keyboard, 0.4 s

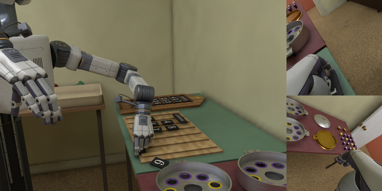R -234 165 543, 0 100 0, 90 0 -43, 96, tips 15 -12 123, 21 106 124, 4 106 125, -13 107 122, -28 104 102. L -52 468 989, -19 98 12, -9 -14 99, 36, tips 15 -11 125, 15 -79 125, 6 -43 74, -10 -40 66, -21 -39 60. Base. Camera 488, -1 25 97, 100 5 0

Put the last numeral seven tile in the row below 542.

L> r22 w12 e2 x16 thumb 0 -7 -1 index 0 5 -1 middle 0 0 -2 ring 0 0 -2 little 0 0 -3
